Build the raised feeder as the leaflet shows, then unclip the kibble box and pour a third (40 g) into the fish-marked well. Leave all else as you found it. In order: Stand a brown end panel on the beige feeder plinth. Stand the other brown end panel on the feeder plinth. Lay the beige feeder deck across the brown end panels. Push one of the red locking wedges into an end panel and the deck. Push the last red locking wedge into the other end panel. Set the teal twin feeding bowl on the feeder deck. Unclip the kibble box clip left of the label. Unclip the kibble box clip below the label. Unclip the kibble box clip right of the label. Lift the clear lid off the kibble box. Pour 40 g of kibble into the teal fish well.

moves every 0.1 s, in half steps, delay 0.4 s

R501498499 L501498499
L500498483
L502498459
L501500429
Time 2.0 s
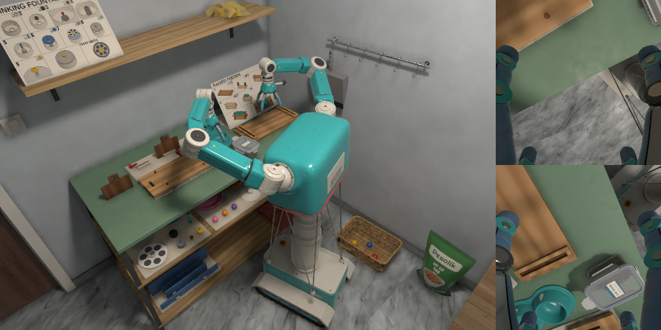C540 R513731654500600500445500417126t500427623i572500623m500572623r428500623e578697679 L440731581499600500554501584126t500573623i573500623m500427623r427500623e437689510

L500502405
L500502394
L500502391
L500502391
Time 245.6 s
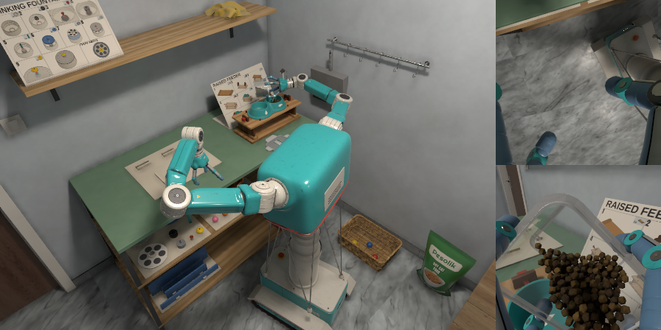C540 R513733703401509496504571571126t500431620i547500623m500574621r454500623e612738650 L433736515500600500533499594066t500540620i595500610m500460620r405500610e425700445

R530496499
hold
hold
hold
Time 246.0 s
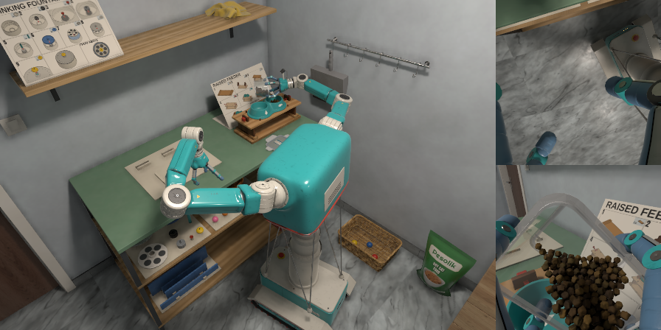C540 R513733703400509496504571570126t500431620i547500623m500574621r454500623e612738650 L433736515500600500533500594066t500540620i595500610m500460620r405500610e425700445

hold
R503496497
hold
R503496500
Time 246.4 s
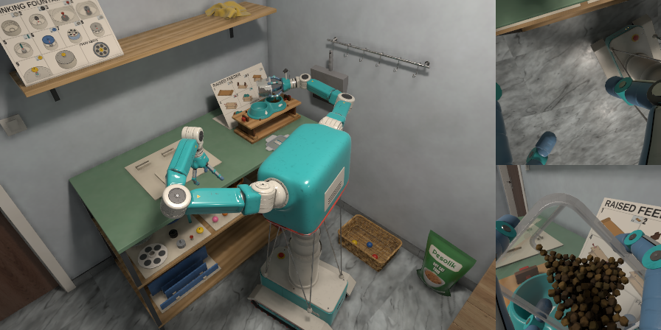C540 R516733703400509496504571571126t500431620i547500623m500574621r454500623e614737649 L433736515500600500533500594066t500540620i595500610m500460620r405500610e425700445

hold
R501496499
hold
hold
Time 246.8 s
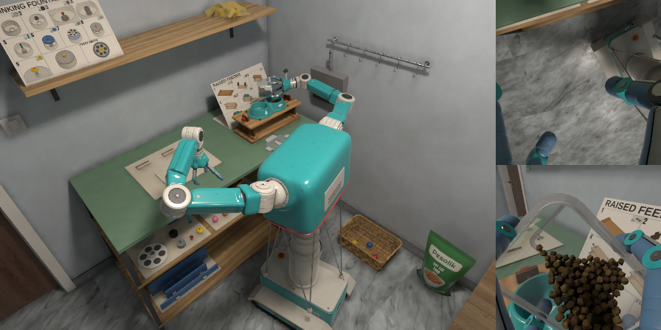C540 R516733703400509496504571571126t500431620i547500623m500574621r454500623e614737649 L434736515500600500533500594066t500540620i595500610m500460620r405500610e425700445

hold
hold
hold
hold
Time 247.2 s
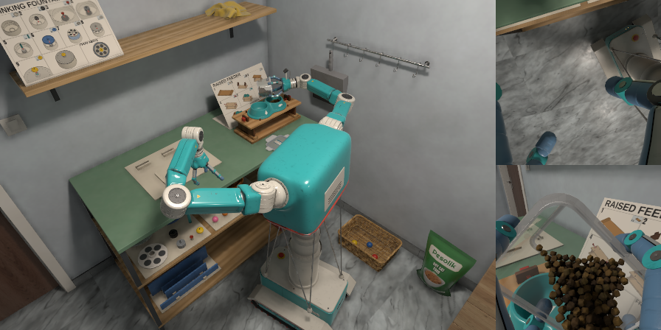C540 R516733703400509496504571571126t500431620i547500623m500574621r454500623e614737649 L434736515500600500533500594066t500540620i595500610m500460620r405500610e425700445

hold
R496492499500500492500
R490488498502500482500
R483482497503500472500
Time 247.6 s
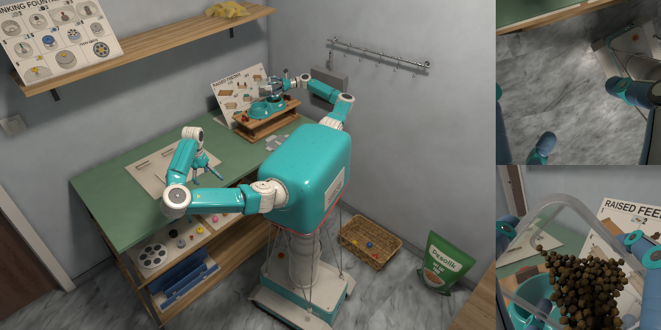C540 R516733703400509496504571571126t500431620i547500623m500574621r454500623e614737649 L434736515500600500533500594066t500540620i595500610m500460620r405500610e425700445

R480480497501500466500
R480476497501500463500
R482474498502500462500
R482468498502500462500
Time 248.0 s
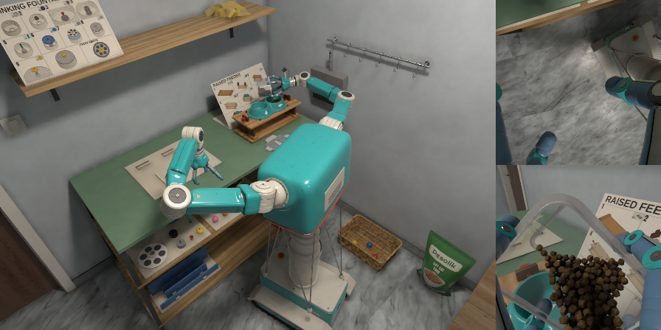C540 R515733703401516496508570571126t500431620i547500623m500574621r454500623e614733650 L434736515500600500533500594066t500540620i595500610m500460620r405500610e425700445

R482462498503500463500
R480456491505498465500
R479454481509494466500
R475468454522484471500
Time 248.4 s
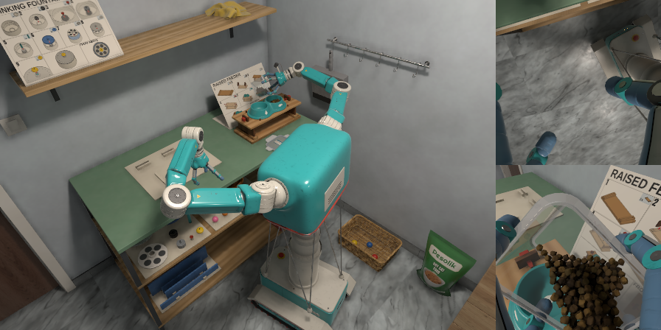C540 R511729703409542496527565572126t500431620i547500623m500574621r454500623e607720653 L434736515500600501533500594066t500540620i595500610m500460620r405500610e425700445

R470486426532472472500
R469496413536464474500
R469498410534460475500
R468500412530458474500
